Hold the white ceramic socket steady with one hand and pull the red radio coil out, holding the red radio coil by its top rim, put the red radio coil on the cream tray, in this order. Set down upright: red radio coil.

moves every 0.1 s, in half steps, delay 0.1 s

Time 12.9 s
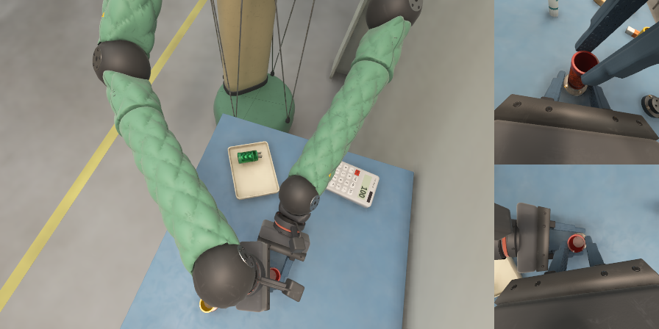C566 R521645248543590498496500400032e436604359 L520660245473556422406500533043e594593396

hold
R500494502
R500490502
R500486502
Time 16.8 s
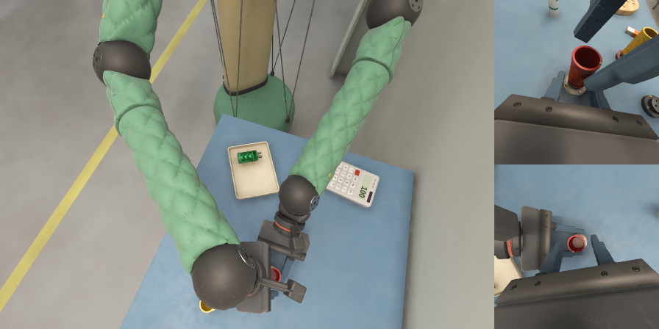C566 R521643247543590498496500400052e436604359 L520660245473556422406500533043e594593396

R500504504500500500460
R500502504500500500460
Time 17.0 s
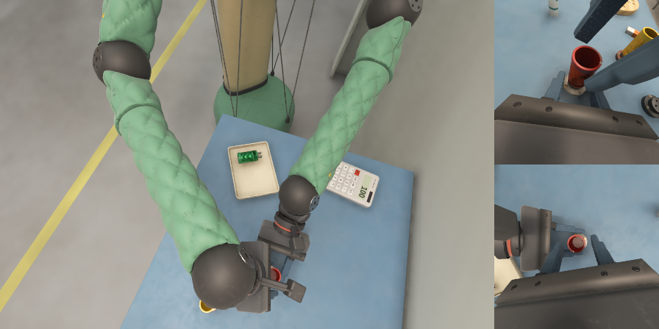C566 R521644247543590498496500400052e436604359 L520660245473556422406500533043e594593396

R500498502500500500460
R500496502500500500465
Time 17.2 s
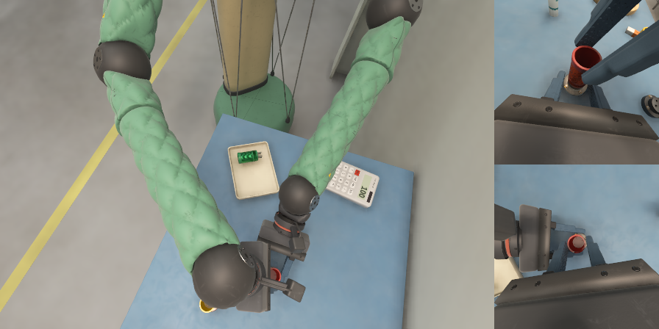C566 R521644247543590498496500400032e436604359 L520660245473556422406500533043e594593396

hold
R500492502
R500488502
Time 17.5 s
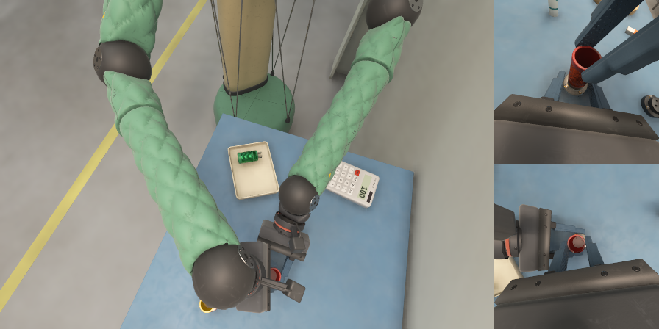C566 R521644247543590498496500400032e436604359 L520660245473556422406500533043e594593396

R500484502
R500482502
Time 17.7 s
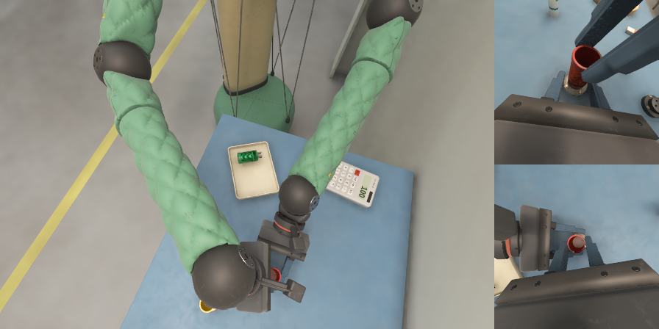C566 R521644247543590498496500400032e436604359 L520660245473556422406500533043e594593396

R500480504
R500482504
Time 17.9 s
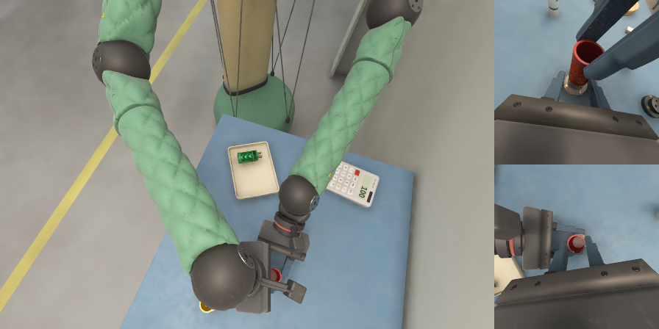C566 R521642247543590498496500400032e436603359 L520660245473556422406500533043e594593396

R502478502
R502474502
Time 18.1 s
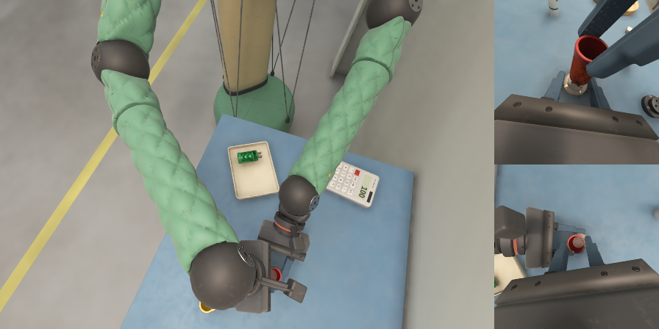C566 R521641247543590498496500400032e435603359 L520660245473556422406500533043e594593396

R502470502
R500470502 L500504508
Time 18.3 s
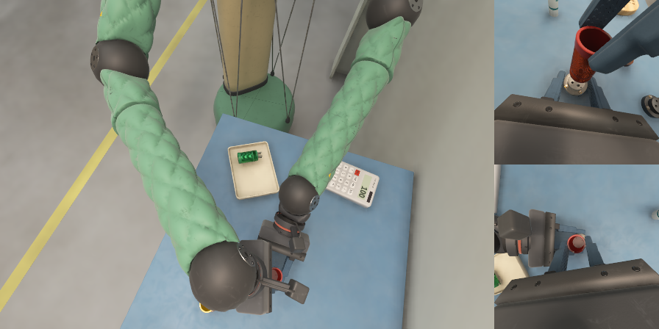C566 R521638247543590498496500400032e435603358 L520660245473556422406500533043e594593396

R500476502 L500502508
R500482504 L500500506
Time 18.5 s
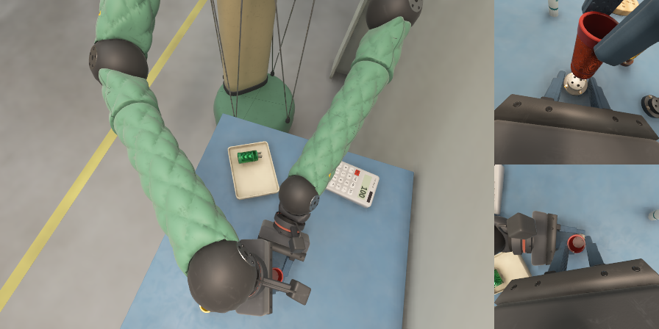C566 R521636247543590498496500400032e435602358 L520660245473556422406500533043e594593396

R502488504
hold
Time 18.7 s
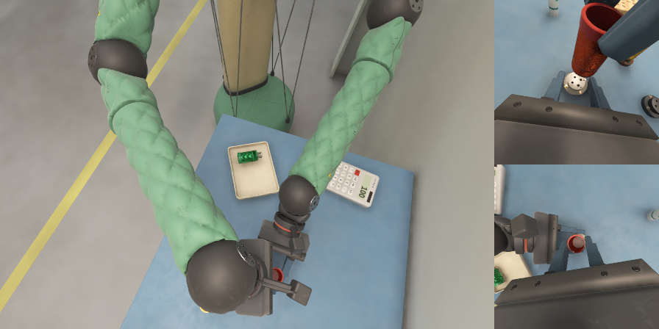C566 R521634247543590498496500400032e435602358 L520660245473556422406500533043e594593396

hold
hold
L500500508
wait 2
R502496504
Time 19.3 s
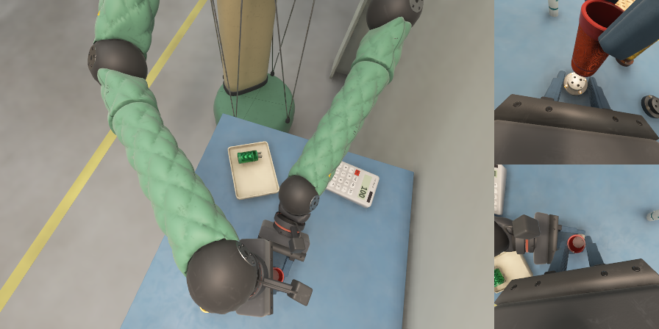C566 R521634247543590498496500400032e435602358 L520660245473556422406500533043e595593396

hold
hold
hold
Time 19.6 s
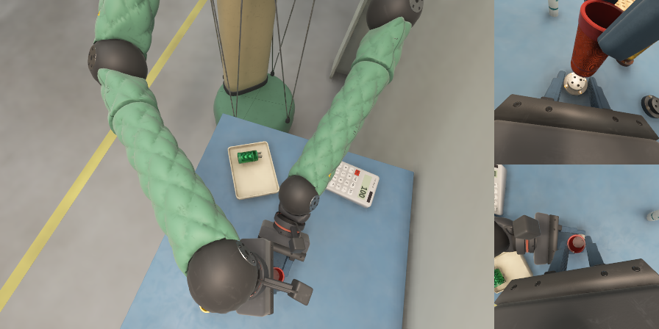C566 R522634247543590498496500400032e435602358 L520660245473556422406500533043e595593396

R484494507 L500500508500500500519
R466490511
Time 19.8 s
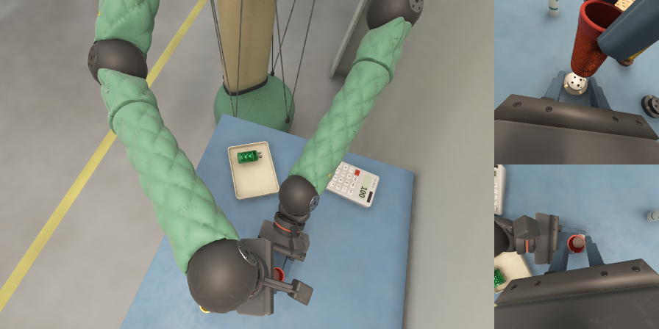C566 R522634248543590498496500400032e435602358 L520660245473556422406500533043e595593396

R441486524
R424484539e439494524
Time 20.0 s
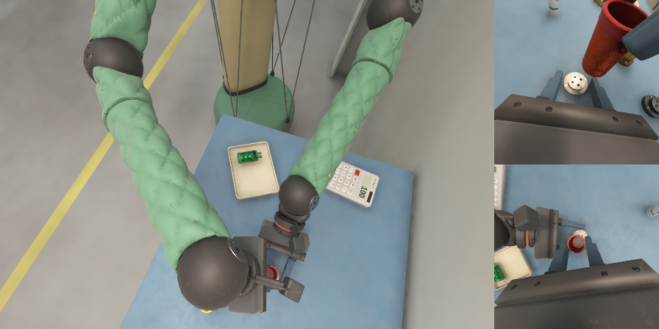C566 R517633249543590498496500400032e432602359 L520660245473556422406500533061e595593396

R420484561
R431484583 L500496508
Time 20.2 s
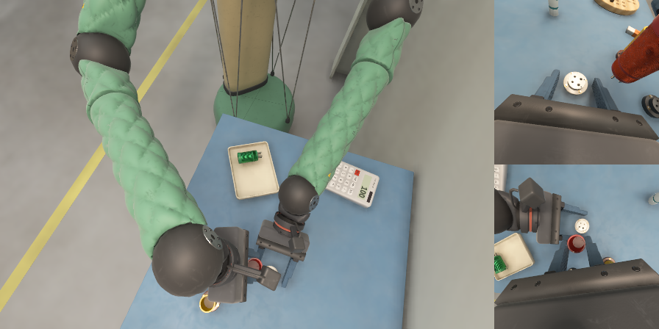C566 R507632255543590498496499400032e420601365 L520660245473556422406500533062e595593396

R452490600 L507488520
R476492609 L517474535
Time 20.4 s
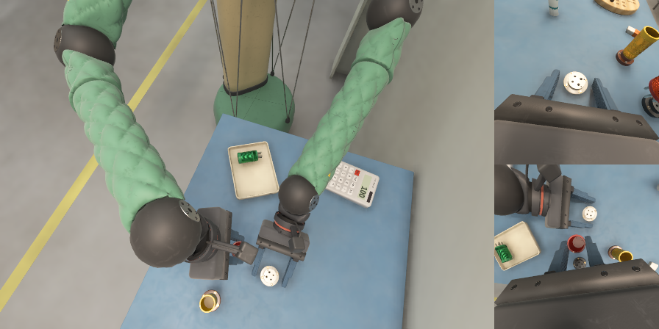C566 R502631262543590497496499400032e414601368 L520660246473556422406500533062e595593396

R499498616 L542456542
R513502616 L556442540
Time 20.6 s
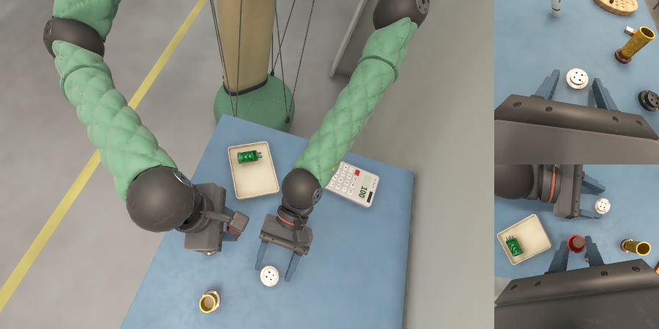C566 R500631273543590497496499400032e406602375 L523657249473556422405500533062e601595398

R525512615 L561440522
R530516607 L548448504
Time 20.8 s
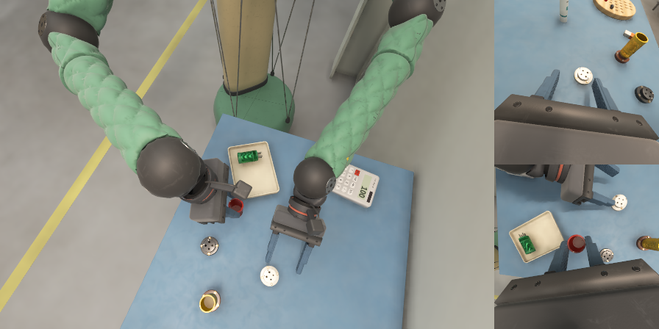C566 R502631285543590497495499400032e400603382 L529651253473556422406500533062e611596400

R534524599e487518537 L534460495
R536530587 L522474497
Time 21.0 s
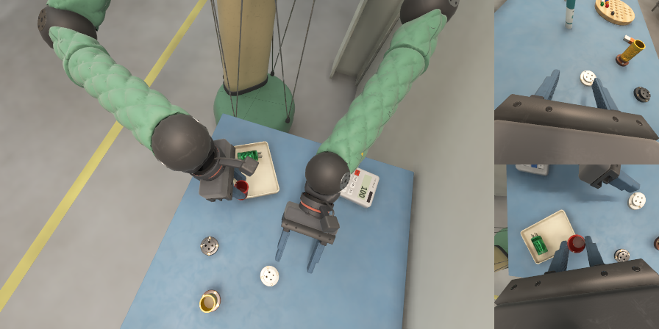C566 R505633296543590497495499400032e397605387 L534646253473556422406500533062e617593400

R533536571 L510486500
R526536551 L504492502
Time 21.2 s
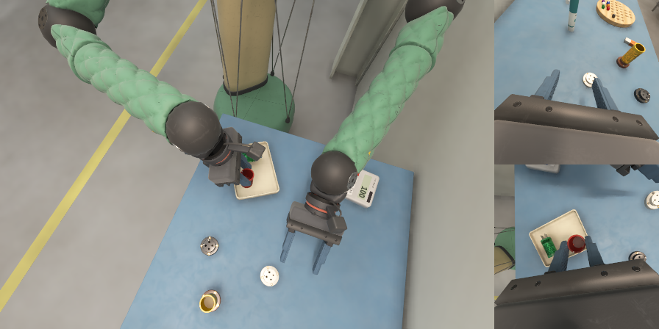C566 R508637304543590498496500400032e395606391 L536644252473556422406500533062e620592400

R515528529
R507522514
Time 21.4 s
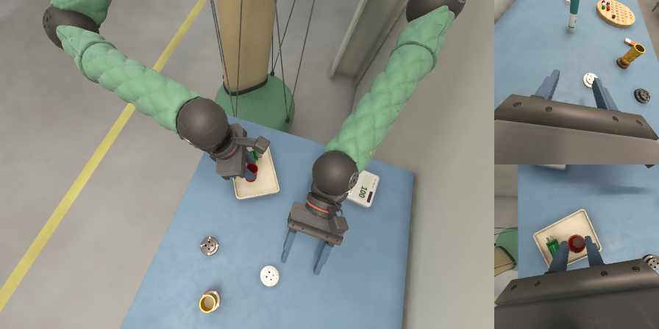C566 R511641308543590498496500400032e395608394 L536644252473556422406500533062e620591400

R502516506
R502512504
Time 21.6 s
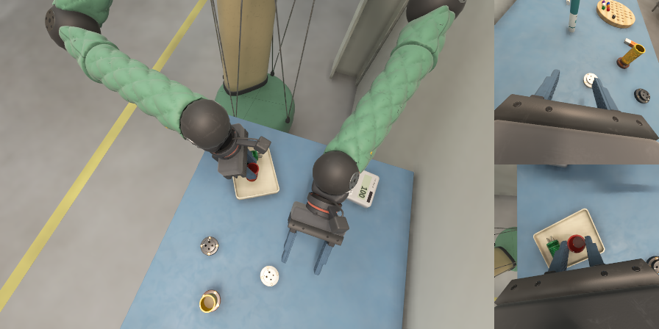C566 R511643309543590498496500400032e395609395 L536644252473556422406500533062e620591400

R500508502
R500506502
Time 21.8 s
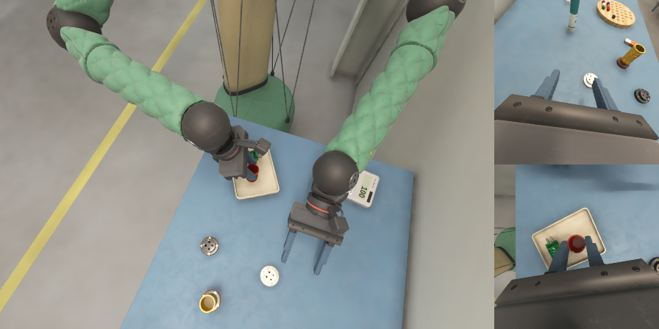C566 R511645309543590498496500400032e396610396 L536644252473556422406500533062e620591400

hold
hold
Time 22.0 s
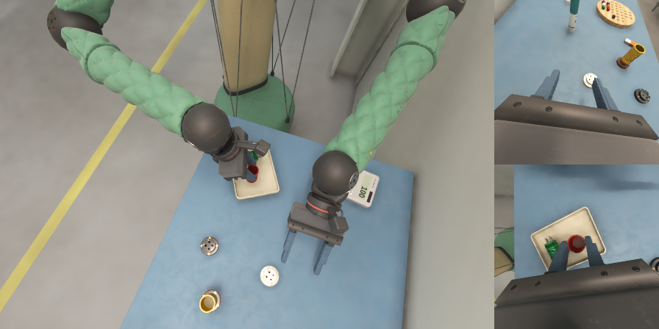C566 R511646309543590498496500400032e396610396 L536644252473556422406500533062e620591400

hold
R500498502
R500500502500500500528
hold
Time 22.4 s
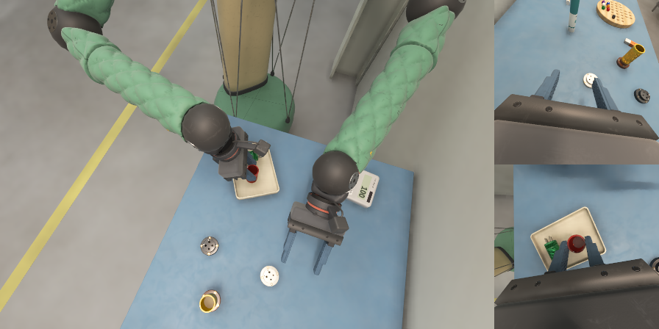C566 R511646309543590498496500400032e396610396 L536644252473556422406500533062e620591400

hold
hold
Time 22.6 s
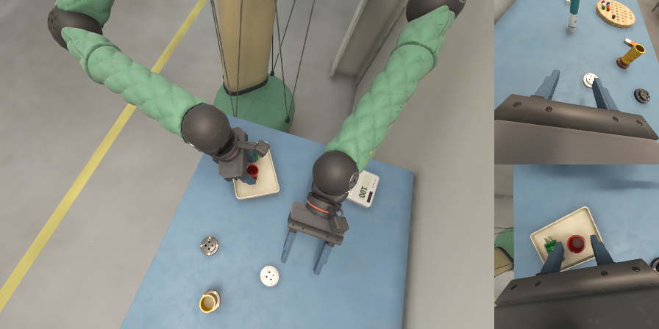C566 R511646309543590498496500400059e396610396 L536644252473556422406500533062e620591400

R502494504
R500486504
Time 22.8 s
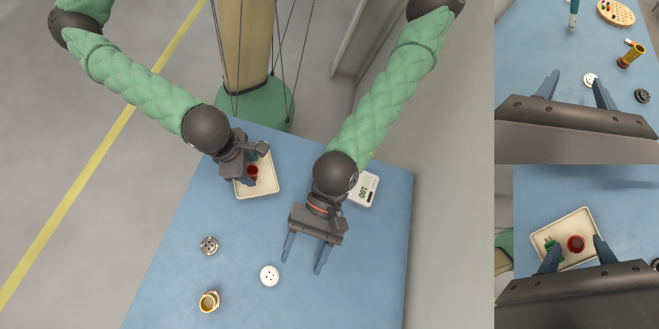C566 R511646309543590498496500400060e396610396 L536644252473556422406500533062e620591400

R498472504
R492454502
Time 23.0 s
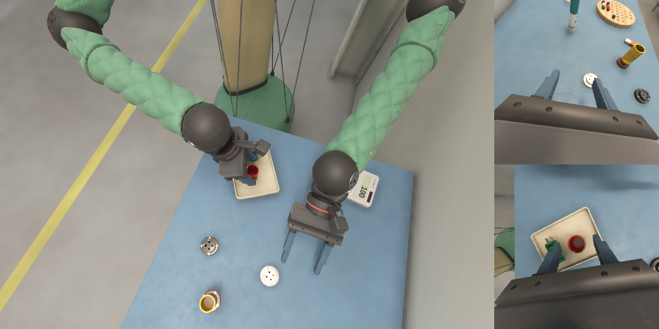C566 R511645309543590498496500400060e396610396 L536644252473556422406500533062e620591400

R486440503
R480430503
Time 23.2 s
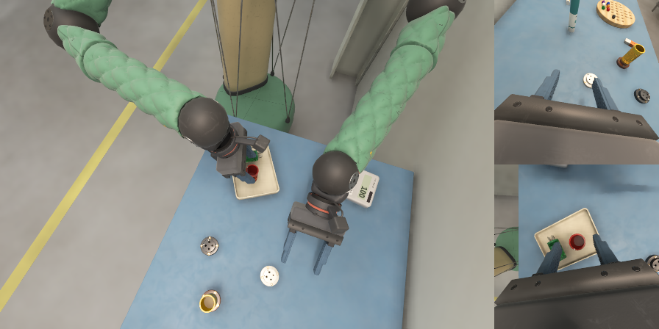C566 R510640309543590498496500400060e395609396 L536644252473556422406500533062e620591400

R476428503
R476436505
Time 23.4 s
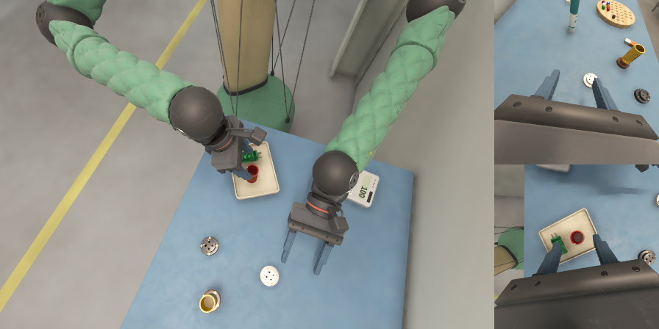C566 R508633309543590498496500400060e393606395 L536644252473556422406500533062e620591400

R478448503
R484462505
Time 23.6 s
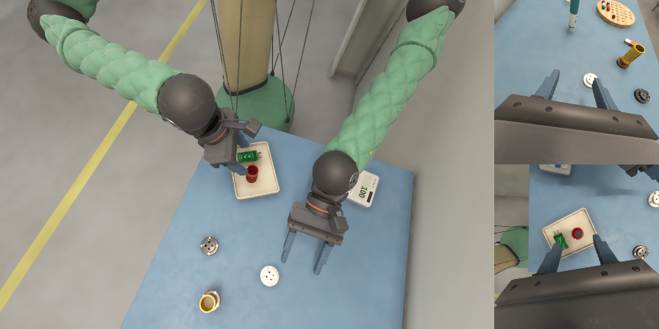C566 R505627310543590498496500400060e390603394 L536644252473556422406500533062e620591400

R490474504
hold
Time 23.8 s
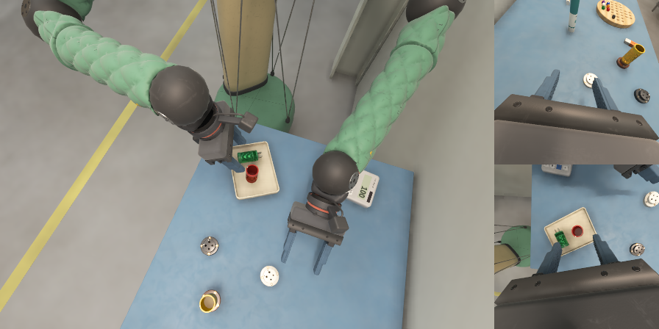C566 R503624310543590498496500400060e389601393 L536644252473556422406500533062e620591400

R498494502
hold
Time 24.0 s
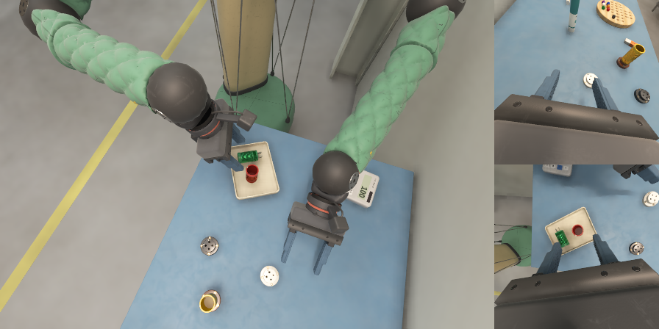C566 R503623310543590498496500400060e388600393 L536644252473556422406500533062e620591400

hold
hold
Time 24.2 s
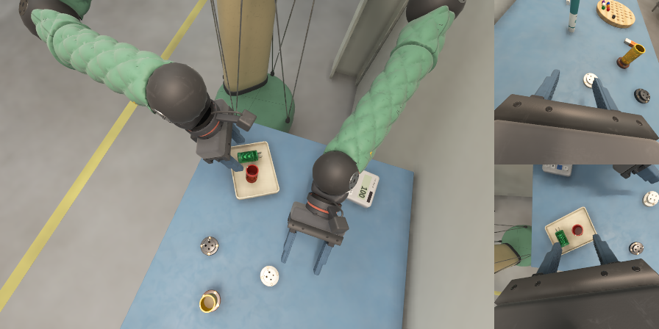C566 R503623310543590498496500400060e388600393 L536644252473556422406500533062e620591400

hold
hold
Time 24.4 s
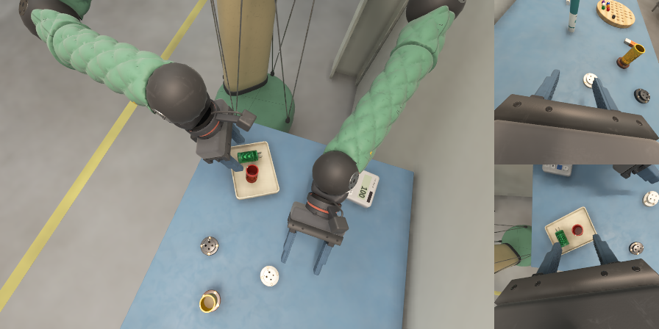C566 R503623310543590498496500400060e388600393 L536644252473556422406500533062e620591400

hold
hold
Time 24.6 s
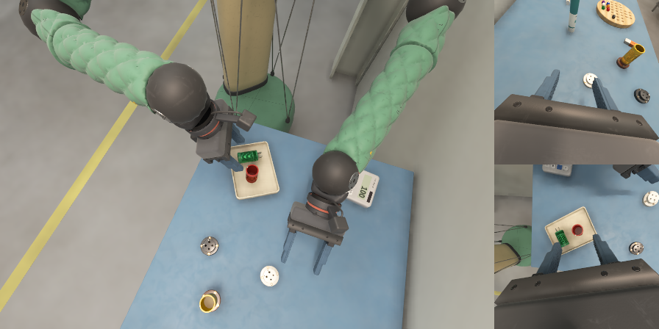C566 R503623310543590498496500400060e388600393 L536644252473556422406500533062e620591400

hold
hold
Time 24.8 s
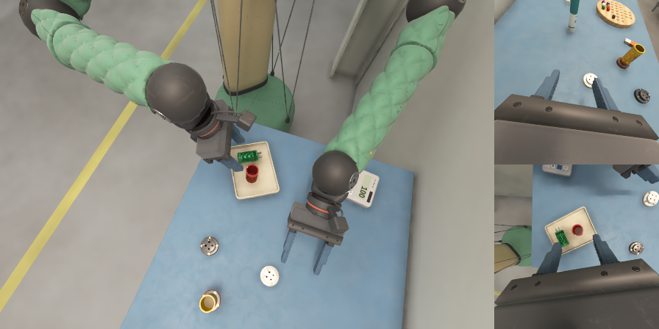C566 R503623310543590498496500400060e388600393 L536644252473556422406500533062e620591400

done
